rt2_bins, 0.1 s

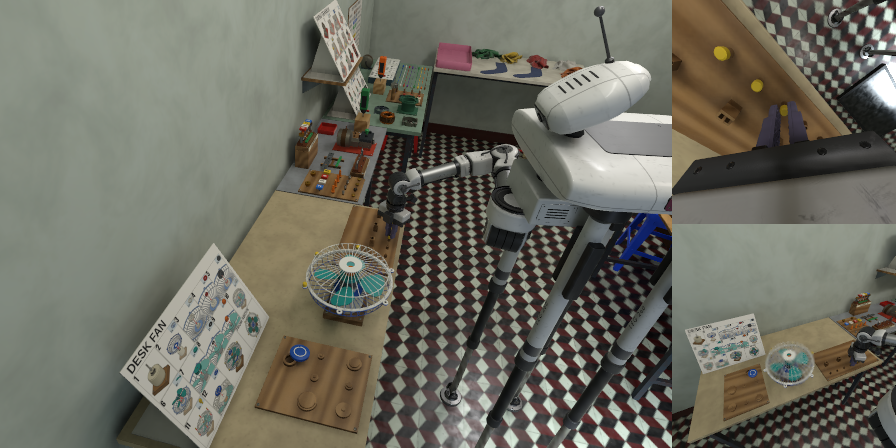R 503 -310 32, 1 0 -100, -74 67 -1, 12. Base. Camera 732 970 1044, -1 -79 -61, -100 -2 5

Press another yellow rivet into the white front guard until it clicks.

0 128 128 128 128 128 128 254 128 128 128
